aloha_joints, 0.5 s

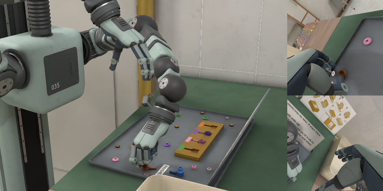R joints 154 27 57 84 72 -26 -36, 529 -190 278, 0 0 -100, 100 0 0, 81, tips 13 -10 103, 18 89 104, 3 90 105, -11 90 102. L joints 114 -11 43 56 -1 -49 -71, 532 -146 20, 0 -1 -100, 10 99 -1, 14, tips 14 -21 91, 14 -58 92, 5 -37 62, -8 -34 55. Torso joints 519. Base. Camera 1019 -879 549, -52 78 -36, 84 55 -1
[1.983, -0.187, 0.748, 0.971, -0.009, -0.856, -1.236, 0.17, 0.014, -0.021, 0.091, 0.014, -0.058, 0.092, 0.005, -0.037, 0.062, -0.008, -0.034, 0.055, 2.681, 0.464, 0.998, 1.464, 1.264, -0.445, -0.621, 1.00, 0.013, -0.010, 0.103, 0.018, 0.089, 0.104, 0.003, 0.090, 0.105, -0.011, 0.090, 0.102, 0.519, 0.000, 0.000, 0.000]

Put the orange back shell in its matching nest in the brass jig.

[1.967, -0.193, 0.742, 0.967, -0.012, -0.843, -1.239, 0.14, 0.014, -0.021, 0.090, 0.014, -0.056, 0.092, 0.004, -0.037, 0.062, -0.008, -0.034, 0.056, 2.681, 0.464, 0.998, 1.464, 1.264, -0.445, -0.622, 1.00, 0.013, -0.010, 0.103, 0.018, 0.089, 0.104, 0.003, 0.090, 0.105, -0.011, 0.090, 0.102, 0.519, 0.000, 0.000, 0.000]
